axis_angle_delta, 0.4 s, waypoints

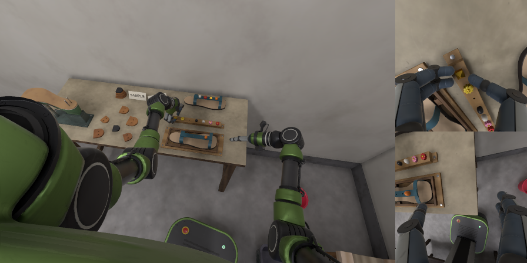R 572 -44 113, 23 31 -92, 20 -94 -26, 126, tips 0 -75 146, 12 74 147, -12 74 147. L 641 367 28, 8 -3 -100, 94 -32 8, 23, tips 0 20 130, 12 -20 130, -12 -19 130. Camera 98 25 922, 48 18 -86, 36 -93 0

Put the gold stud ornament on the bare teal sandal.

right position: 0.0 0.0 0.0
left position: 0.0 -0.1 -0.8; gripper: 2.3; thumb: 0.0 0.0 0.0; index: 0.0 0.0 0.0; middle: 0.0 0.0 0.0
